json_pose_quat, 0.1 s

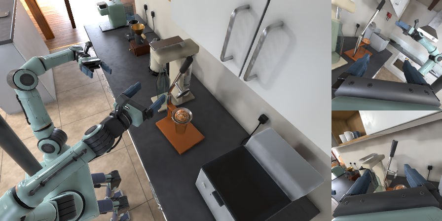R 391 -80 1332, 87 49 -4, 48 -87 -2, 94. L 270 288 1199, 34 -94 -7, -87 -34 35, 94. Camera 255 -489 1762, 27 57 -78, 90 -44 -1
{"right": {"position": [0.391, -0.080, 1.332], "rotation": [0.182, -0.701, -0.172, -0.668], "gripper": 0.094}, "left": {"position": [0.270, 0.288, 1.199], "rotation": [0.483, 0.664, -0.307, 0.481], "gripper": 0.094}}

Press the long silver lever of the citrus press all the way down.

{"right": {"position": [0.413, -0.057, 1.349], "rotation": [0.152, -0.701, -0.142, -0.682]}, "left": {"position": [0.270, 0.288, 1.200]}}
